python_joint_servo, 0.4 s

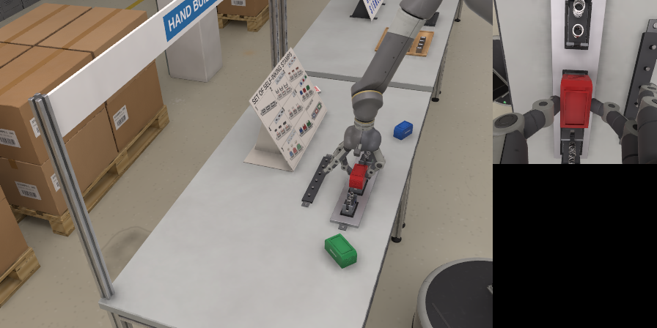R joints 34 48 10 109 -26 26 22, 517 -221 939, 2 -1 -100, 78 -63 2, 36, tips 0 -30 175, 30 103 174, 0 29 177, -30 96 176. Torso joints 944. Base. Camera 1157 1015 2028, -17 -78 -60, -96 27 -7
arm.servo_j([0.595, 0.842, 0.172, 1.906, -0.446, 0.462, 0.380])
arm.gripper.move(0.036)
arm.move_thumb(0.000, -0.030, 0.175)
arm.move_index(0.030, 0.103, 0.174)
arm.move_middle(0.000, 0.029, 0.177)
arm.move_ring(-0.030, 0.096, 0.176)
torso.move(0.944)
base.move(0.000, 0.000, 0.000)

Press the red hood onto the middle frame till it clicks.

arm.servo_j([0.587, 0.873, 0.163, 1.891, -0.446, 0.447, 0.388])
arm.gripper.move(0.021)
arm.move_thumb(0.000, -0.004, 0.165)
arm.move_index(0.030, 0.108, 0.170)
arm.move_middle(0.000, -0.014, 0.158)
arm.move_ring(-0.030, 0.095, 0.176)
torso.move(0.943)
